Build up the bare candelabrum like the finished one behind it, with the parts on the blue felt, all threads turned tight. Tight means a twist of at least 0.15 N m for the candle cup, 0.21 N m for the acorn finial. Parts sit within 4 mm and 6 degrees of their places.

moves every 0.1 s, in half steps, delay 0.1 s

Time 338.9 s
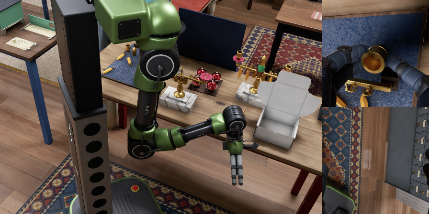C542 R587767455510577437479440423126t500425646i512574647m488574647e497742470 L515794710476595518578530445025t500523645i512480646m488481647e485718631

L500460496i500507498m500508497
L506432485506496496500t500489497i500508498m500508498
L514412473514494493500t500490497
L524396454526494485500
L532388435535494478500i500508497
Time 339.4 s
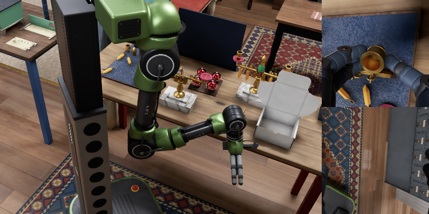C542 R587767455510577437479440423126t500425646i512574647m488574647e497742470 L517782708478595522580530448022t500520645i512480646m488481646e483725622

L541386415540494472500
L549386401540494467500
L557392392532494466500
L562398385520494467500
L569408379508492471500
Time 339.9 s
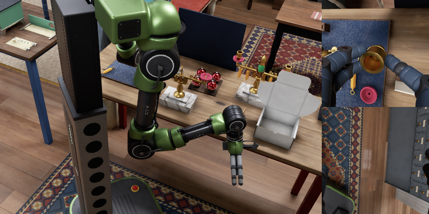C542 R587767455510577437479440423126t500425646i512574647m488574647e497742470 L527757689497589546588524460022t500520645i512481646m488481646e476738598

L572416376498492473500
L574426373491492475500
L575434369489494476500
L577446365488496477500
L580456363486496477500
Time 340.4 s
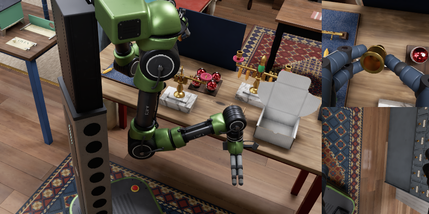C542 R588767455510577437479440423126t500425646i512574647m488574647e497742470 L544740662512589545593506465022t500520645i512481646m488481646e476740588

L581468361486498477500
L582476359484498476500
L582488359483500478500
L582496359483500480500
L582506359482502481500
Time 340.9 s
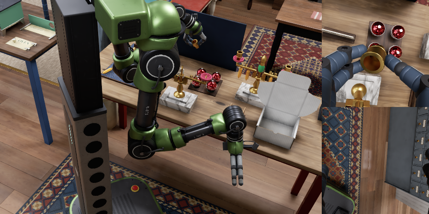C542 R588767455510577437479440423126t500425646i512574647m488574647e497742470 L562734632526590536593487467022t500520645i512481646m488481646e475741580

L582516359481502483500
L581526361477502492500
L582532363475500507500
L586540365473498532500
L588548366473496558500
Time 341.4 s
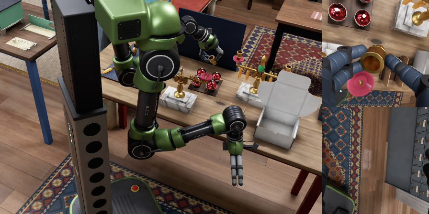C542 R587767455510577437479440423126t500425646i512574647m488574647e497742470 L580738601529593521593478470022t500520645i512481646m488481646e482740576

L584550375479496574500
L575548384486496579500
L562538400493496567500
L549530416497498549500
L533520438499500528500
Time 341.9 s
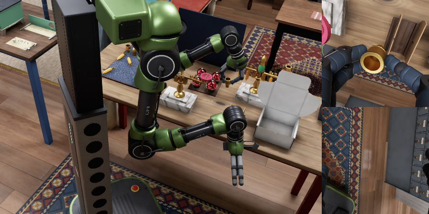C542 R588767455510577437479440423126t500425646i512574647m488574647e497742470 L597748575478597510593524474022t500520645i512481646m488481646e516726572

L520512458501502513500
L510506476
hold
L501502498
hold
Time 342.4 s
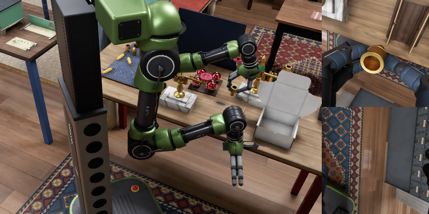C542 R588767455510577437479440423126t500425646i512574647m488574647e497742470 L601750567469594511591533473022t500520645i512481646m488481646e521722569

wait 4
L497502503
hold
L497502503
hold
hold
R497500501 L497498501
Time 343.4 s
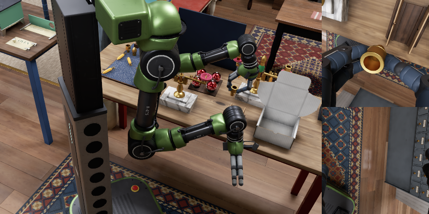C542 R588767455510577437479440423126t500425646i512574647m488574647e497742470 L601751568469595510591533473022t500520645i512481646m488481646e520722570

R497492501e504492500 L497492501e504490502
R497480501e504480500 L497478501e504476502
R498464499e504464500 L497464501e504460502
R498450499e506454501 L497450501e504450502
R497438501e509450499 L496438500e506444501
R497440501e508450501 L497440501e506444501
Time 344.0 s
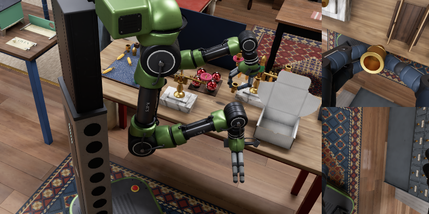C542 R588760455510577437479440423126t500425646i512574647m488574647e497734470 L601744568469595510591533473022t500520645i512481646m488481646e521715570

R497444501e506450501 L497444501e504446500
R497450501e504450500 L497450501e504446502
R497450501e504450500 L497450501e504446502
R497450501e504450500 L498450499e504446502
R498452499e504450500 L498450499e504446502
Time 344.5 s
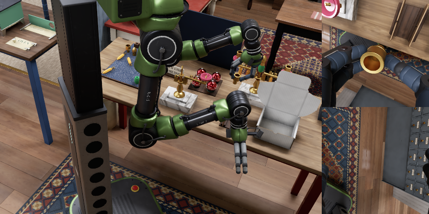C542 R588748455510577437479440423126t500425646i512574647m488574647e497723470 L601731568469595510591533473022t500520645i512481646m488481646e521703570

R498452499e504450500 L497452501e502446501
R497452501e504450500 L497450501e502446501
R497452501e504450500 L497452501e502448501
R497452501e504450500 L496452500e502448501
R497454501e503450499 L496454500e502448501
